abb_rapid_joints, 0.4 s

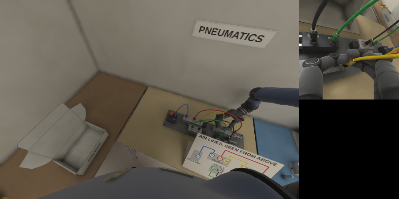R joints 79 66 -125 81 -57 53 37, 508 -521 90, -36 71 -61, 54 69 48, 0, tips 0 -10 157, 15 3 157, -15 16 164. Torso joints 916. Base. Camera 130 -9 923, 60 2 -80, 2 -100 -1
MoveAbsJ [78.9,65.7,-125.3,80.6,-57.3,53.2,36.5], vmax, fine, tool0;
g_MoveTo 0.0;
Set_thumb [0.0,-9.6,156.8];
Set_index [15.2,3.0,157.3];
Set_middle [-15.2,15.7,164.0];
Set_torso [915.8];
Set_base [0.0,0.0,0.0];

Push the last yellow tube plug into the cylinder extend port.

MoveAbsJ [78.2,65.4,-125.1,80.0,-57.0,53.3,36.3], vmax, fine, tool0;
Set_thumb [0.0,-0.9,152.1];
Set_index [15.2,-0.5,155.7];
Set_middle [-15.2,-0.7,154.4];
Set_base [-0.1,-0.1,0.0];
